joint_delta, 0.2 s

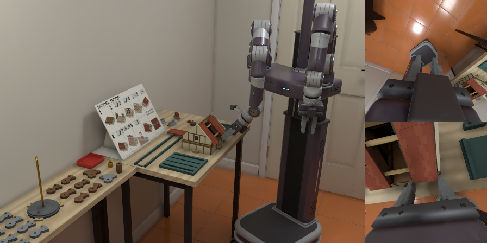R joints -41 43 73 68 -79 40 7, 310 -156 54, 27 -59 -76, -91 -42 0, 57. L joints 30 15 32 110 0 25 13, 331 347 258, -3 -2 -100, 68 -73 -1, 28. Torso joints 857. Base. Camera 1748 1300 948, -57 -73 -37, -79 62 0

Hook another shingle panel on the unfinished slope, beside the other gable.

R501500497502503496495515 B500500500
